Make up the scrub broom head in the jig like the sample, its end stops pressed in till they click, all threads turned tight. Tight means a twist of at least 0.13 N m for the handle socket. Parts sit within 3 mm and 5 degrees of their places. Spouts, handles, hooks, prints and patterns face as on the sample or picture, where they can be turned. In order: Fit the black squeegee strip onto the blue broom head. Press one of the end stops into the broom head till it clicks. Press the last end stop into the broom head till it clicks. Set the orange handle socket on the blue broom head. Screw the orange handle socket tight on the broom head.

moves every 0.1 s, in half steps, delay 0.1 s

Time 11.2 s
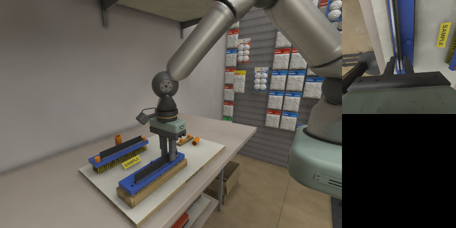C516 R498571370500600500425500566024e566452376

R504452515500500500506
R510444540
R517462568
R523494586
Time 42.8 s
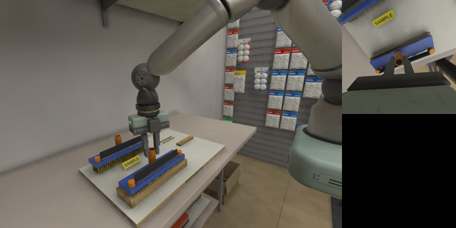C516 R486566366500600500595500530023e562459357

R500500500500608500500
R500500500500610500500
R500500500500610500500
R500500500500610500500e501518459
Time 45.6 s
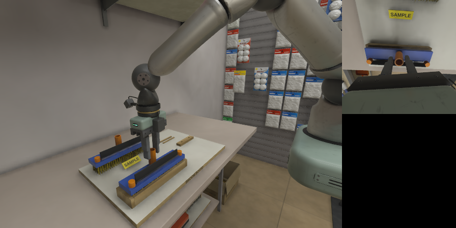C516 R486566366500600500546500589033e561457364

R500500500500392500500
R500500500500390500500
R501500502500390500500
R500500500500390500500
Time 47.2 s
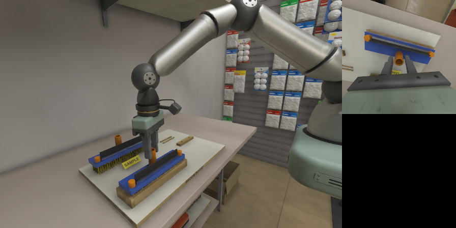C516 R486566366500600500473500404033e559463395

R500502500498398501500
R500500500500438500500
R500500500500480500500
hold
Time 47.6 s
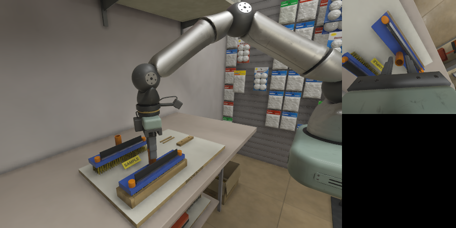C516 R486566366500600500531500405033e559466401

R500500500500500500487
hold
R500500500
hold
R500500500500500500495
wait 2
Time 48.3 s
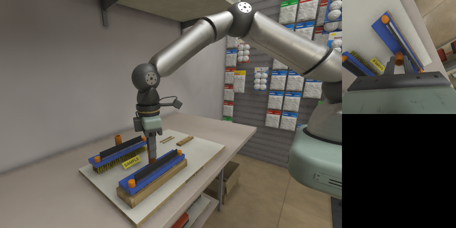C516 R486566366500600500532500405023e559466401

R500500500500546500500
R500500500500594500500
R500500500500608500500
R500500500500610500500
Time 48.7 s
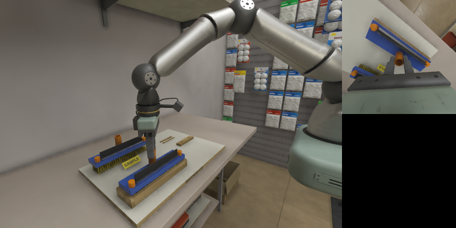C516 R486566366500600500477500403023e559463396

R500500500500610500500
R500500500500610500500
R500500500500610500500
R500500500500608500500e504486459
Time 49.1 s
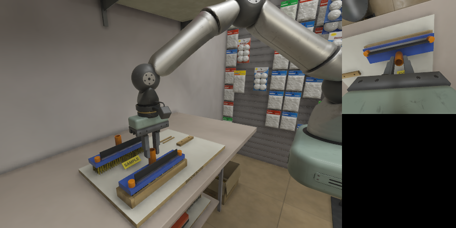C516 R486566366500600500412500452023e560460389

R500500500500608500500
R500500500500610500500
R500500500500610500500
R500500500500610500500
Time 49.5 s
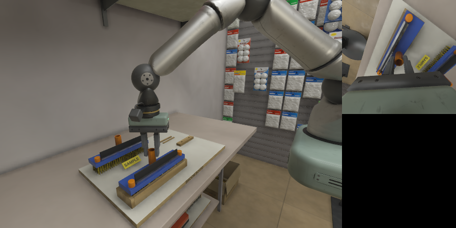C516 R486566366500600500403500523023e560459382

R500500500500610500500
R500500500500610500500
R500500500500608500500
R500500500500608500500
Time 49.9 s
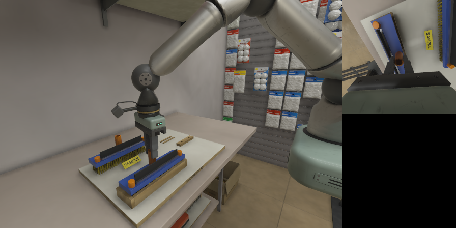C516 R486566366500600500461500592023e561457373

R500500500500610500500
R500500500500610500500
R500500500500610500500
R500500500500610500500
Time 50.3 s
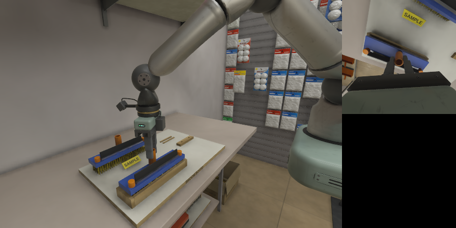C516 R486566366500600500532500595023e561457368

R500500500500608500500
R500500500500610500500
R500500500500610500500e502508456
R500500500500610500500
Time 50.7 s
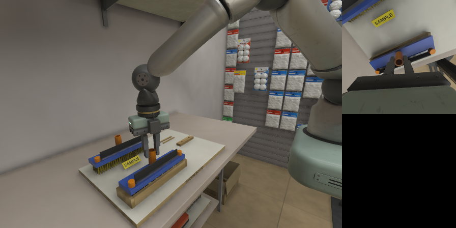C516 R486566366500600500595500530023e561459358

R500500500500610500500
R500500500500608500500
R500500500500608500500
R500500500500610500500
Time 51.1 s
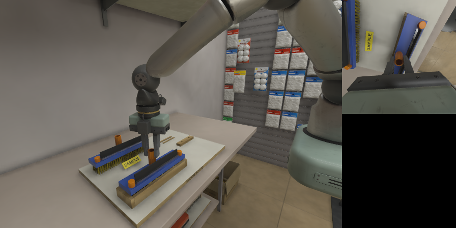C516 R486566366500600500586500450023e562461350

R500500500500610500500
R500500500500610500500
R500500500500610500500
R500500500500602500510
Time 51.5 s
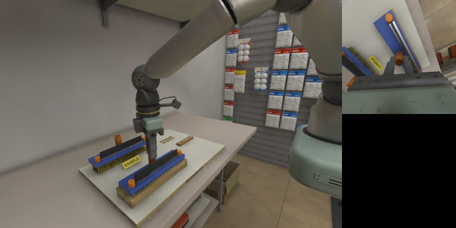C516 R486566366500600500520500402023e562465343

R500500500500562500500
R500500500500522500500
hold
hold
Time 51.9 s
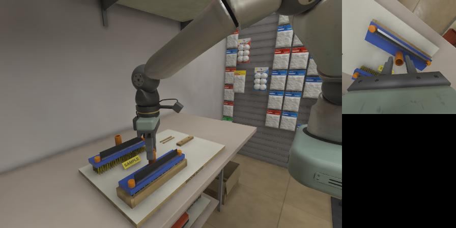C516 R486566366500600500492500400033e562466340

hold
R500500500500452500500
R500500500500406500500
R501500502500392500500e501484527
R502500499500392500500
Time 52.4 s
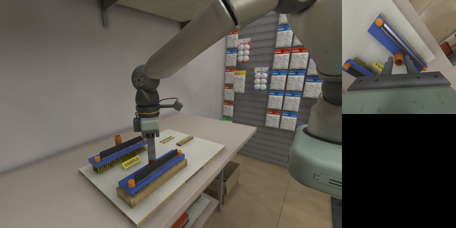C516 R486566366500600500536500407033e562464345

R500500497500390500500
R500500503500390500500
R498500501500390500500
R500498500500390500500
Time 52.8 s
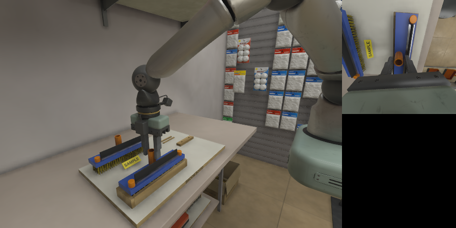C516 R486567366500600500593500464033e562460352

R500500500500392500500
R500500500499392498500
R500500500499390498500
R500500500500390500500
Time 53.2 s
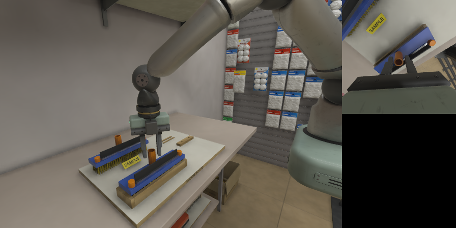C516 R486566366500600500589500545033e561458361

R500500500500390500500
R500500500500390500500
R500500500500390500500
R502500499500392500500e499498528
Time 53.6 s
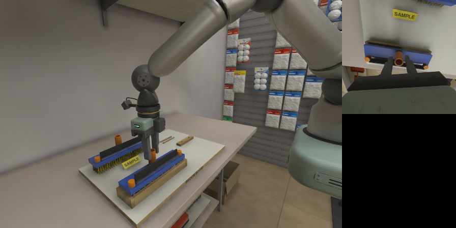C516 R486567366500600500526500596033e561457368

R500500500500390500500
R500500500500390500500
R501500502500392500500
R500500500500390500500
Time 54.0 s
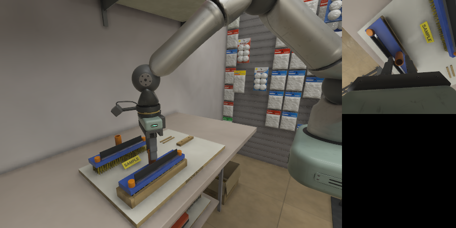C516 R486566366500600500446500584033e561457376

R500500500500390500500
R500500500500390500500
R500500500500390500500
R500500500500390500500
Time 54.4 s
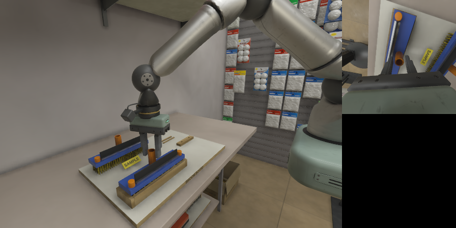C516 R486566366500600500401500517033e560459384

R500502500500390500500
R500500500500392500500
R500500500500392500500
R500500500500390500500e498512527
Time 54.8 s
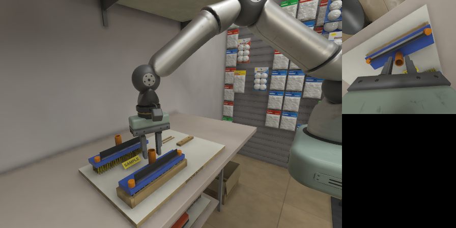C516 R486566366500600500421500438033e559461391

R500500500500390500500
R500500500500390500500
R501502502500390500500
R500500500500398500500
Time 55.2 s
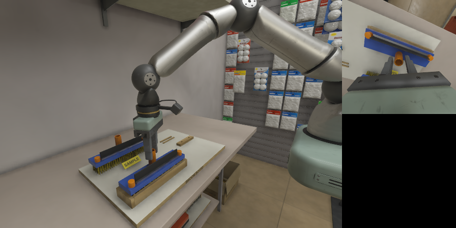C516 R486566366500600500493500400033e559465398

R500500500500438500500
R500500500500478500500
hold
R500500500500500500487
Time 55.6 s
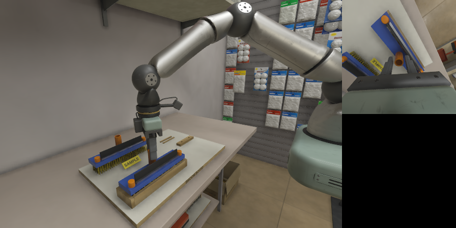C516 R486566366500600500532500405033e559466400

hold
hold
R500500500500502500496
hold
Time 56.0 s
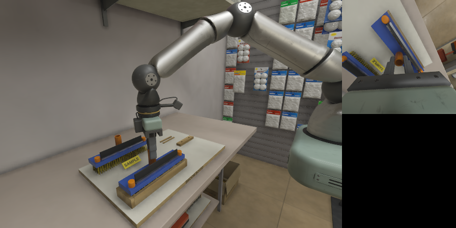C516 R486566366500600500532500405023e559466400

hold
R500500500500546500500
R500500500500592500500
R500500500500608500500
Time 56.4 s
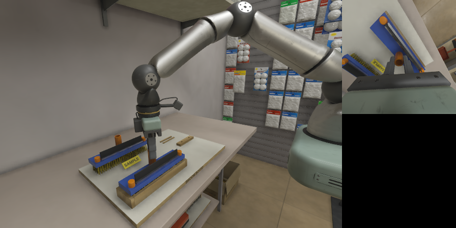C516 R486566366500600500508500400023e559465398

R500500500500610500500
R500500500500610500500
R500500500500610500500
R500500500500610500500
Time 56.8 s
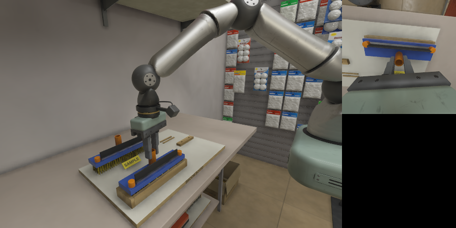C516 R486567366500600500439500421023e559462392

R500500500500610500500
R500500500500610500500
R500500500500608500500
R501500502500608500500
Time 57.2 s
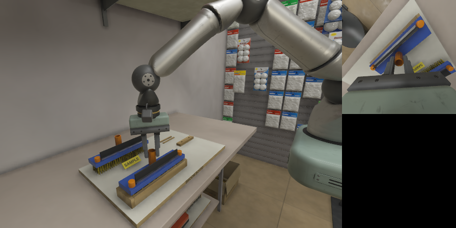C516 R486567366500600500400500502023e560459383

R501500502500610500500
R501502502500610500500
R501502502500610500500
R501500502500610500500
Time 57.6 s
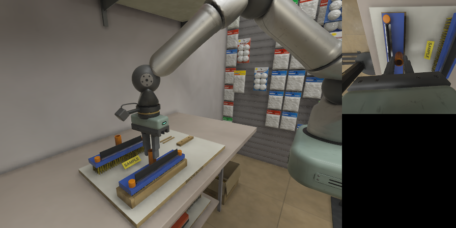C516 R486567366500600500434500575023e561458376

R501500502500610500500e501498459
R501502502500610500500
R501502502500608500500
R501500502500608500500
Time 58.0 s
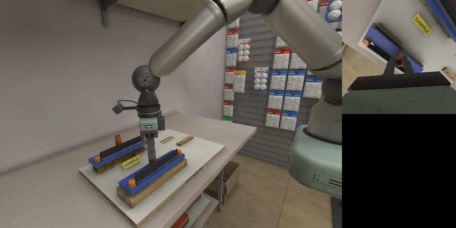C516 R486567366500600500502500600023e561457369

R500500500500610500500
R502500499500610500500
R502500499500610500500
R500500500500610500500
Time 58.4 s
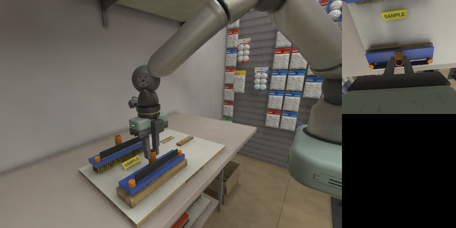C516 R486567366500600500581500558023e561458360

R500500500500610500500
R500502500500612500504
R500502500500614500500
R500502500500614500500
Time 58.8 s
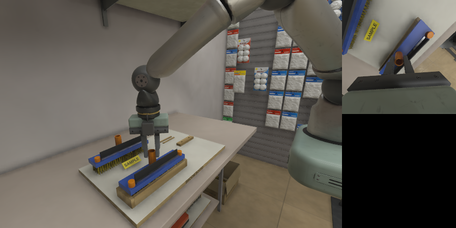C516 R486567366500600500598500480024e561461352

R500502500500614500500e501516459
R500500500500614500500
R500500500500612500500
R501500502500596500500
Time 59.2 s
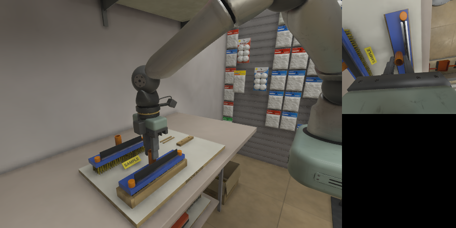C516 R486567366500600500551500414024e561464344

R500500500500576500500
R500500500500562500500
R500500500500550500500
R500500500500530500500
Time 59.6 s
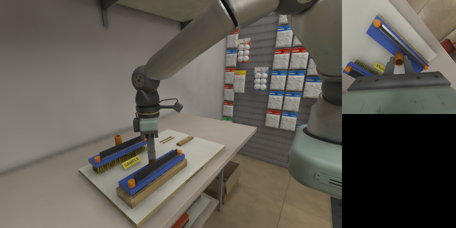C516 R486567366500600500506500400024e562466341

hold
hold
R502500499500502500510
hold
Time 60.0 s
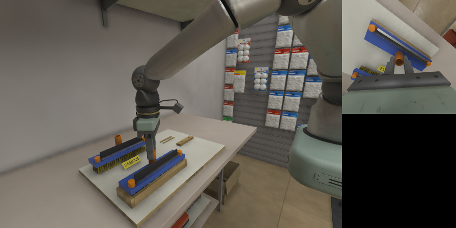C516 R486567366500600500493500400023e562466340

R500500500
hold
R500494500
R500462500
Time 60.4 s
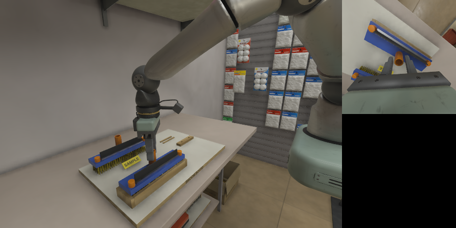C516 R486566366500600500492500400033e562466340

R500426500500500500540
R500402500500500500540
R500400500500500500540
R500420500500500500518e521476501
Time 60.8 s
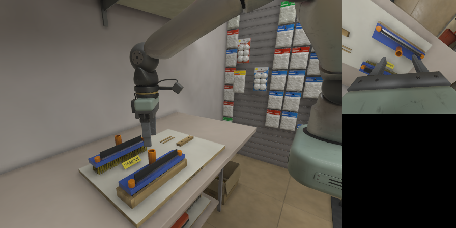C516 R486550366500600500492500400082e566460341

R501446502
R500472500
R500488500
hold
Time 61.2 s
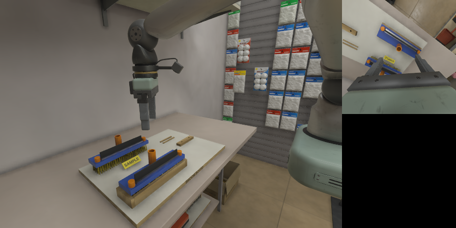C516 R486540366500600500492500400090e569456342

R500500500
hold
hold
hold
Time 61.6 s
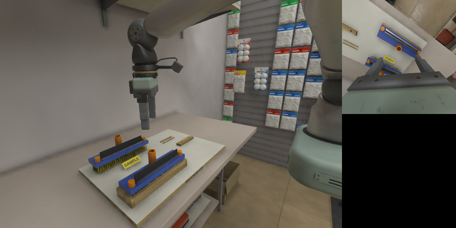C516 R486540366500600500492500400090e569456342

hold
hold
hold
hold
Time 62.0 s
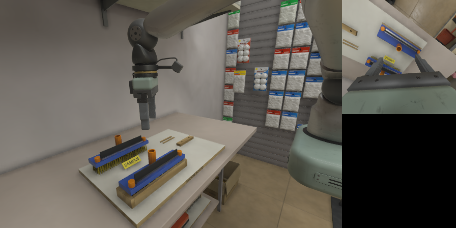C516 R486540366500600500492500400090e569456342

done
